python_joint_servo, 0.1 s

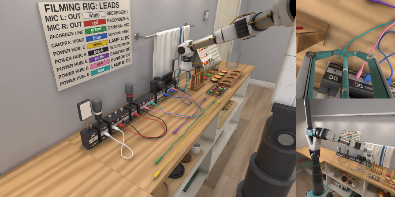R joints 60 54 -83 56 85 -63 -78, 581 -588 27, 4 0 -100, 17 99 0, 12, tips 0 -24 199, 6 3 200, -6 3 200. Torso joints 465. Base. Camera 48 555 600, 52 -72 -46, -81 -59 0
arm.servo_j([1.049, 0.942, -1.452, 0.976, 1.477, -1.104, -1.365])
arm.gripper.move(0.012)
arm.move_thumb(0.000, -0.024, 0.199)
arm.move_index(0.006, 0.003, 0.200)
arm.move_middle(-0.006, 0.003, 0.200)
torso.move(0.465)
base.move(0.000, 0.000, 0.000)

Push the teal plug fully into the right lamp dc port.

arm.servo_j([1.032, 0.905, -1.450, 0.912, 1.482, -1.092, -1.392])
arm.move_middle(-0.005, 0.003, 0.199)
